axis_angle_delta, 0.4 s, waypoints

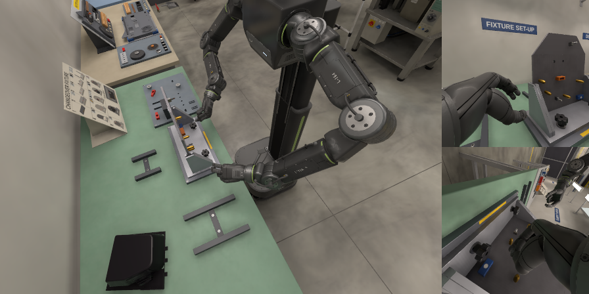R 444 1 984, 89 -7 -46, 5 100 -5, 0, tips 18 37 67, 14 40 105, 5 37 63, -9 34 56, -19 32 50. L 446 314 1035, 30 -73 -62, -89 2 -46, 30, tips 12 -18 104, 20 -61 106, 5 -61 106, -8 -34 55, -18 -33 50. Base. Camera 522 691 1701, -14 -56 -82, -92 38 -11

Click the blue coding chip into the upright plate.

right position: 2.8 -2.3 -2.6; rotation: -0.16 -0.68 -0.72 9.9; gripper: 0.0; thumb: 0.0 -0.1 0.0; index: 0.0 -0.1 0.0; middle: 0.0 0.0 0.0; ring: 0.0 0.0 0.0; little: 0.0 0.0 0.0
left position: 0.0 0.0 0.0; gripper: 3.0; thumb: 0.0 0.0 -0.1; ring: 0.0 0.0 -0.1; little: 0.0 0.0 0.0
base: 0.0 0.0 0.0
